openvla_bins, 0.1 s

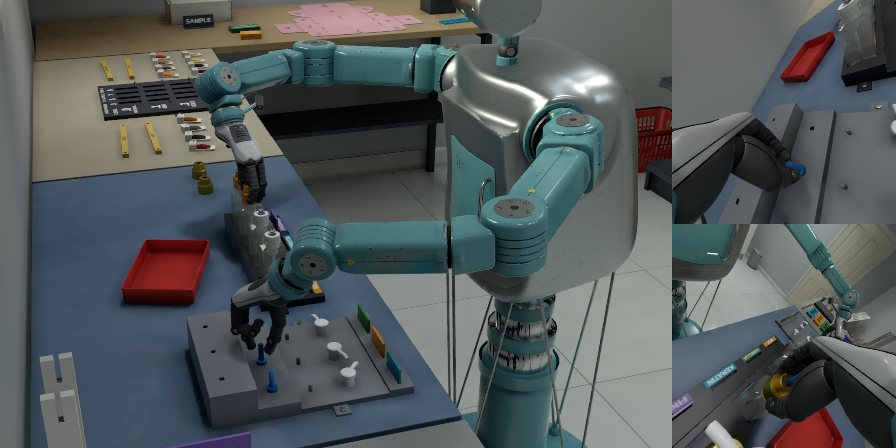R -168 -60 1756, 0 90 43, 46 38 -80, 28, tips 15 24 124, 24 68 126, 6 67 125. L -119 188 1410, 0 90 43, 92 17 -36, 6, tips 15 -31 125, 15 -62 125, 7 -44 74. Base. Camera 839, 0 -90 -43

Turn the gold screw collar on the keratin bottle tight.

128 128 128 128 155 141 34 128 128 128 128 128 128 128 128 128 128 128 128 128 128 128 17 128 128 128 128 128 128 128 128 128 128 128 128
